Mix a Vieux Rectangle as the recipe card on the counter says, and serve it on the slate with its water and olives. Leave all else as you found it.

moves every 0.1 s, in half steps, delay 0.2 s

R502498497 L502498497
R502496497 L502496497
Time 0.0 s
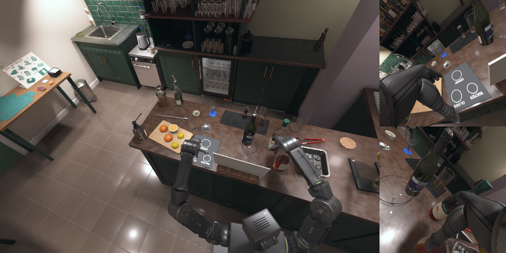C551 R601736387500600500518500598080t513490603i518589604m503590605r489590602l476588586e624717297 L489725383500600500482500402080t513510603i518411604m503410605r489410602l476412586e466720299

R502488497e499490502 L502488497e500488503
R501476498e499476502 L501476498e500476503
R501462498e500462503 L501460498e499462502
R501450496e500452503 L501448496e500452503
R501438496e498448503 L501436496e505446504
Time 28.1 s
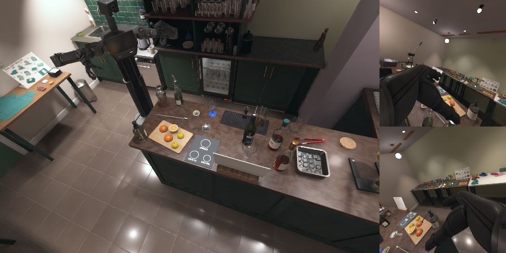C551 R316675527584550477474499403080t513490603i518589604m503590605r489590602l476588586e218673586 L423663589454546424428531563080t513510603i518411604m503410605r489410602l476412586e447696696

B505566464
B505567463
B506568463
B506568464
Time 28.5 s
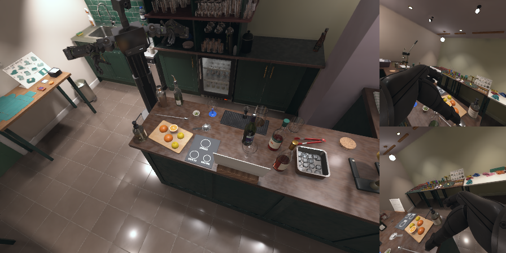C551 R327675540581550469464499407080t513490603i518589604m503590605r489590602l476588586e236673609 L439664591446546430435531570080t513510603i518411604m503410605r489410602l476412586e475696694

B506568463
B506568463
B505567464
B505565465
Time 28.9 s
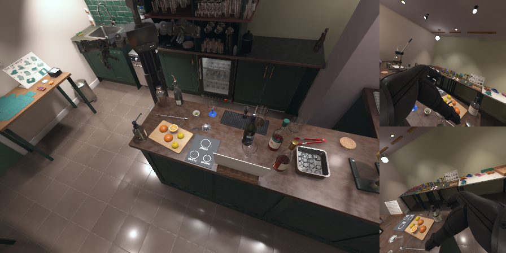C551 R340675552577550460454499411080t513490603i518589604m503590605r489590602l476588586e256673631 L457664590439546436443531576080t513510603i518411604m503410605r489410602l476412586e504696688

B505563466
B505561467
B504557469
B504554471
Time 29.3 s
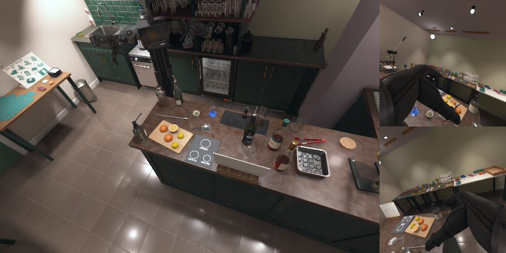C551 R353675563572550452445499416080t513490603i518589604m503590605r489590602l476588586e278673649 L473664588432546442452531582080t513510603i518411604m503410605r489410602l476412586e529696681

B504550473
B503546475
B503541478
B502537481
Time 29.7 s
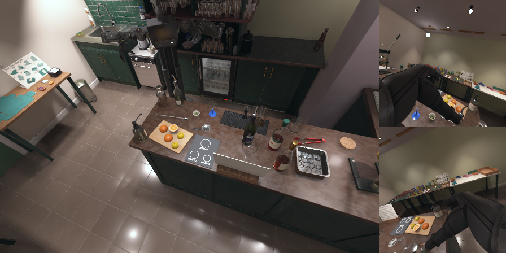C551 R365675570568550446438499421080t513490603i518589604m503590605r489590602l476588586e296673662 L487664585428546449459531586080t513510603i518411604m503410605r489410602l476412586e549696673

B502531483
B501526486
B501520489
B501515492
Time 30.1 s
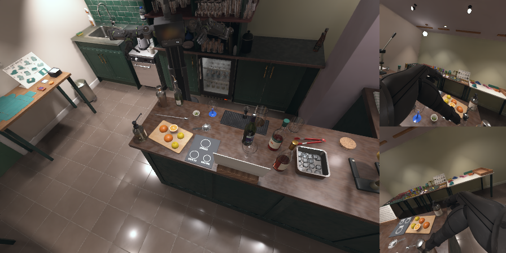C551 R373675574565550442434499425080t513490603i518589604m503590605r489590602l476588586e308673670 L496664583425546453464531588080t513510603i518411604m503410605r489410602l476412586e562696668

B501509495
hold
hold
hold
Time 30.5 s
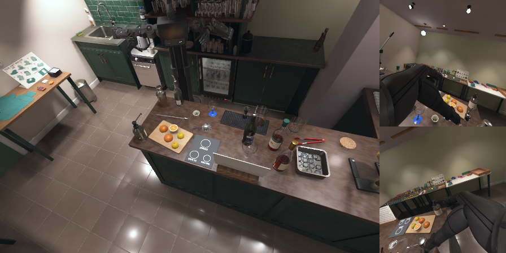C551 R376675576564550441433499426080t513490603i518589604m503590605r489590602l476588586e312673672 L499664581424546454465531589080t513510603i518411604m503410605r489410602l476412586e566696666

hold
hold
hold
hold
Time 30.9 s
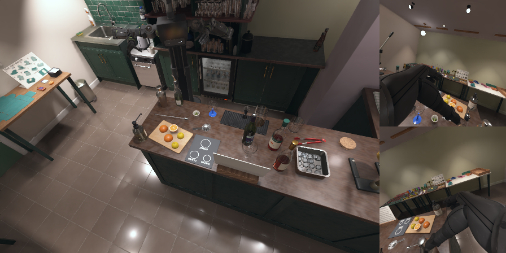C551 R374675576564550441433499426080t513490603i518589604m503590605r489590602l476588586e312673672 L497663581424546454465531589080t513510603i518411604m503410605r489410602l476412586e566696666

B502503500
B506508499
B511514499
B514520499
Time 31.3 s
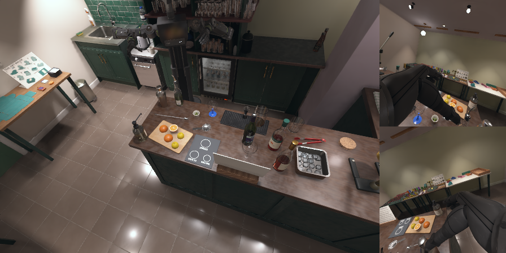C551 R375675576564549441433499426080t513490603i518589604m503590605r489590602l476588586e313673671 L498663581424546454465531589080t513510603i518411604m503410605r489410602l476412586e567696665

B518526499
B522531498
B526535497
B529539497
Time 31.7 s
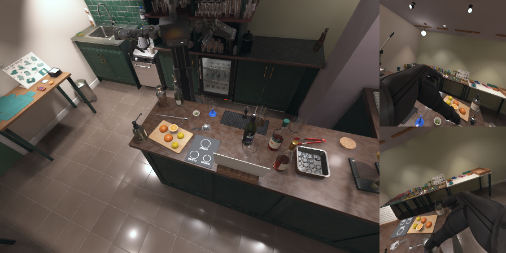C551 R384675570564549441432499426080t513490603i518589604m503590605r489590602l476588586e324673664 L507663575424546454466531589080t513510603i518411604m503410605r489410602l476412586e578696658

B531543497
B534547497
B537551497
B539554496
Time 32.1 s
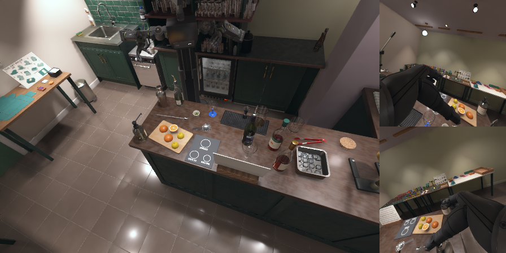C551 R401675559563549440432499427080t513490603i518589604m503590605r489590602l476588586e343673653 L524664563424546455467531589080t513510603i518411604m503410605r489410602l476412586e596696644

B540556496
B542557496
B543558496
B543559496
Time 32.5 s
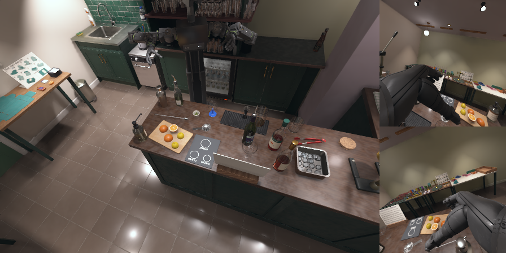C551 R424675544562550440431499428080t513490603i518589604m503590605r489590602l476588586e367673639 L548664546423546456468531589080t513510603i518411604m503410605r489410602l476412586e620696627

B543560496
B543560496
B543559496
B542558496
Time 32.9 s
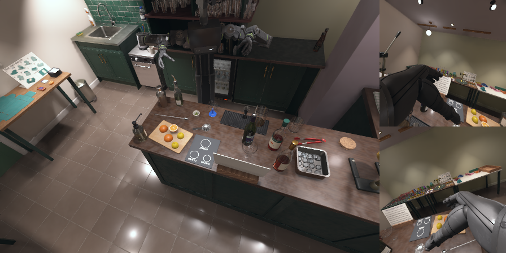C551 R449675527562550439430499429080t513490603i518589604m503590605r489590602l476588586e393673623 L572664528423546457469531590080t513510603i518411604m503410605r489410602l476412586e646696608

B540556496
B538553496
B536549497
B534546497
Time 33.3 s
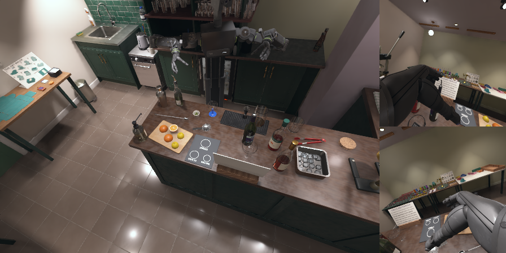C551 R473675511561550438429499429080t513490603i518589604m503590605r489590602l476588586e417673608 L596664510422546458470531590080t513510603i518411604m503410605r489410602l476412586e670696590

B531543497
B528539497
B525534498
B522529498
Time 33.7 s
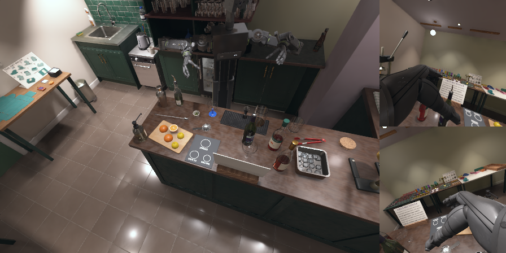C551 R491675498560550438428499430080t513490603i518589604m503590605r489590602l476588586e436672596 L615664496422546459471531590080t513510603i518411604m503410605r489410602l476412586e689696576

B518524499
B513519499
B509513499
B505508499
